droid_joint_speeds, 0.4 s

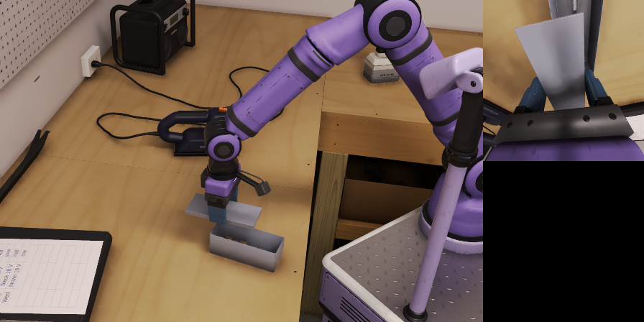R joints -65 33 -5 105 1 44 24, 518 443 98, 0 -5 -100, -58 81 -5, 65. Camera -393 1103 986, 66 -51 -56, -59 -81 5

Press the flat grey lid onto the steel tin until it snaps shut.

[-0.29, -0.09, -0.08, 0.24, 0.01, -0.09, 0.35, 0.41]
